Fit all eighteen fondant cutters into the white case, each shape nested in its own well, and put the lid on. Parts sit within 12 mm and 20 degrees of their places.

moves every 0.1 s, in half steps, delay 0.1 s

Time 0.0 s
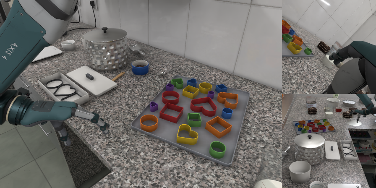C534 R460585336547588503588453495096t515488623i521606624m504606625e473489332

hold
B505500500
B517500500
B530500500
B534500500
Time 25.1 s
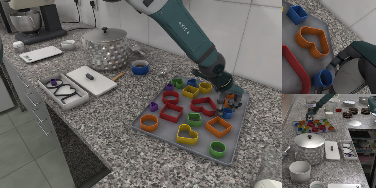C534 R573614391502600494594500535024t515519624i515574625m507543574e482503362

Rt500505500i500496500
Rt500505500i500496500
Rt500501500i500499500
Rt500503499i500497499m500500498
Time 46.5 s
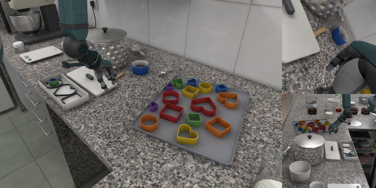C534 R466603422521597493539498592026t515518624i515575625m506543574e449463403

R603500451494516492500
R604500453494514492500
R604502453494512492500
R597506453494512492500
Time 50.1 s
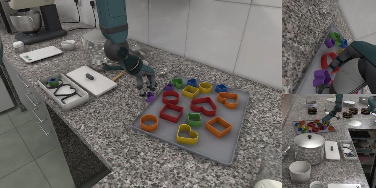C534 R501602405514598484565503576015t515525624i515566625m506544569e468463382

R435486525513552549500
R428490526509556549500
R427494527505558546500
R425498528502558543500
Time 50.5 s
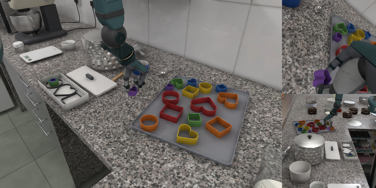C534 R486599410476597495585524547015t515525624i515566625m506544569e462456385

R421500529497560541500
R419498530491560539500
R415498530485562535500
R413500531481562531500
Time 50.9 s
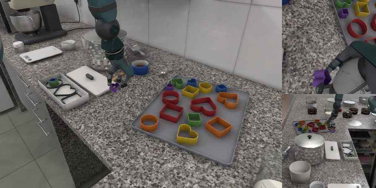C534 R468599417449586509586550507015t515525624i515566625m506544569e455454391

R409502532475562527500
R406502534469560523500
R399502535463560515500
R398502536459558507500
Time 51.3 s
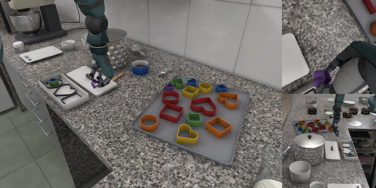C534 R448599424441578519568561460015t515525624i515566625m506544569e445454401

R398502536455554498500
R400504537451552489500
R399504539450548481500
R403506538453542473500
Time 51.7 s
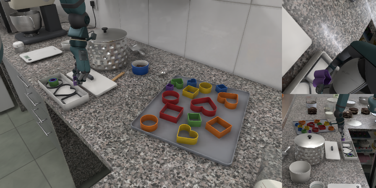C534 R425599432451586514545538419015t515525624i515566625m506544569e428459413

R415510534460534470500
R431514527466528469500
R452518520475522474500
R467522515482516480500
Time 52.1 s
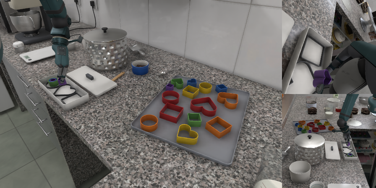C534 R408602438473596497528505404015t515525624i515566625m506544569e409471421

R484516507491508489500
hold
hold
hold
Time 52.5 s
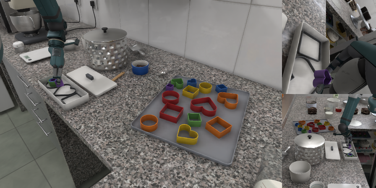C534 R405605439479598492523497403015t515525624i515566625m506544569e404478423

hold
hold
R503516501500502500500
R505530502497502499500
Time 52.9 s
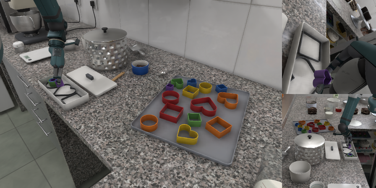C534 R405605439479598492523497403015t515525624i515566625m506544569e404478423

R505534502497502499500
R505530502
R502526499
R502520499
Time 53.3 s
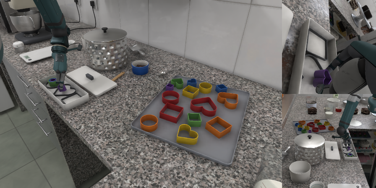C534 R406612440479597491521496402015t515525624i515566625m506544569e405485424

R500512500
hold
hold
hold
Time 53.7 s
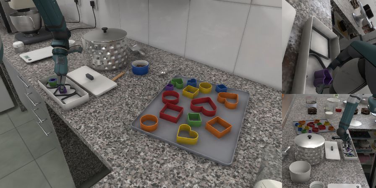C534 R407614440479597491521496402015t515525624i515566625m506544569e405488425

Rt500502500i500498500
Rt500501500i500499500
Rt500498500i500502500
Rt500496500i500503500
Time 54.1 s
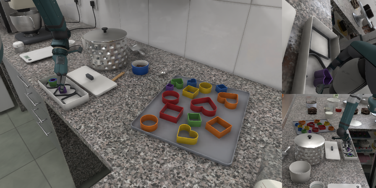C534 R406614440479598492521496402015t515525624i515567626m506544569e405487425

hold
Rt500499500i500503500m500500501
Ri500503500m500500502
Rm500499503
R500484500t500498501i500502500m500499503
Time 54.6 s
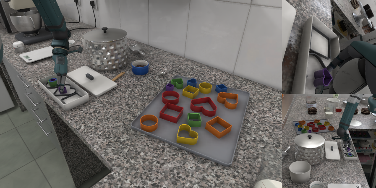C534 R406614440479598492521496402020t515522624i515571626m506544570e405488425

R500456500i500502500m500500502
R517442499505498506500t500498500m500501502
R546450495514494516500m500501502
R576464494522488525500t501490500i500510500
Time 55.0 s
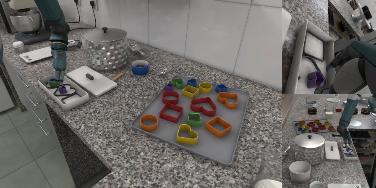C534 R407607440478597493522498402023t515520625i515574626m506543573e406480424

R598476493529484531500t501488500i500512500
R610482492535480528500
R612488491537478523500t500495500
R609490494537476518500
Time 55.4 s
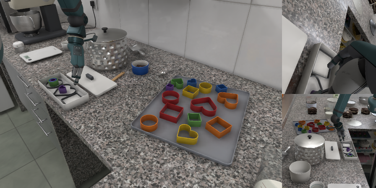C534 R427601439459591509531523408039t515510625i515585626m506544574e424468417

R608492497536472512500
R607494498536468508500
R607494498534466502500
R607494498534462498500
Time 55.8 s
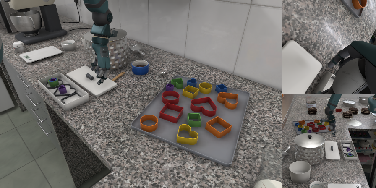C534 R450598438446581522544549425042t515508625i515586626m506544574e441463408

R606494500532460494500
R606496502530456489500
R608498501526454486500
R608498501523452483500
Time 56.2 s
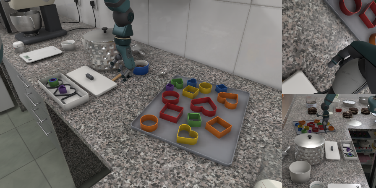C534 R473597437442578524564561454042t515508625i515586626m506544574e453463399

R608498501521452479500
R608500501518450476500
R608502501514448474500
R606502502513446470500
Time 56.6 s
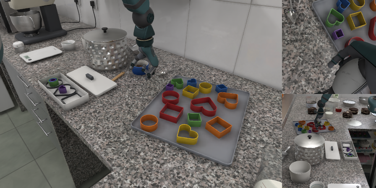C534 R497597436446583515583555490042t515508625i515586626m506544574e461466393

R605504503509446467500
R605506503504446465500
R602508502501446464500
R600508503499448463500
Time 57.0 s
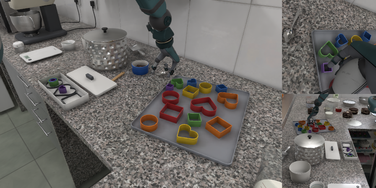C534 R520598436463593502589535527042t515508625i515586626m506544574e467473389

R597508502496450462500
R595510501493450461500
R593514502490452458500
R591518502488454459500
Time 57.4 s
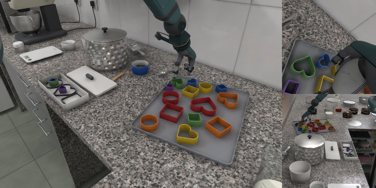C534 R542599435491599489580514559042t515508625i515586626m506544574e471484386

R587522502486458460500
R570528503486462465500
R549536502487470471500
R528532503491480480500
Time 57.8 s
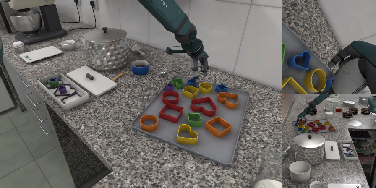C534 R561604435522596481560502580042t515508625i515586626m506544574e473499383

R511518504497490488500
R502504504
hold
hold
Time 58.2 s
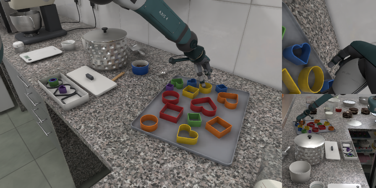C534 R565607435533592479553500585042t515508625i515586626m506544574e473507383

hold
R498512501
R498522501t500503500i500497500
R498528501t500504500m500500499
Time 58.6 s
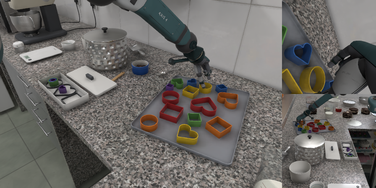C534 R565609435533592479553500585042t515508625i515586626m506544574e473508383

R500524500t500502500m499500500
R500516500t500503500i500497500m500500499
Rt500499500i500500499m500500501
Rt500499500i500501500
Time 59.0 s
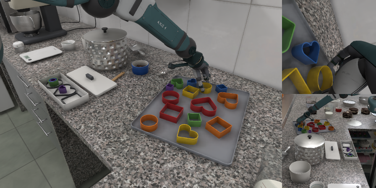C534 R565613435533592479553500585036t515511625i515582626m506544574e471515382

Rt500503500i500495500
Ri500495500
Rt500504500i500495500
Rt500504500i500495500
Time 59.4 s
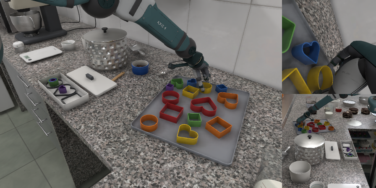C534 R565613435533592479553500585033t515513625i515578625m506544575e471515382

Rt500502500i500497500m500500499
Rt500503500i500497500m500500497
Rt500504499i500496499
Rm500500497
Rt500505499m500500497
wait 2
R500472500
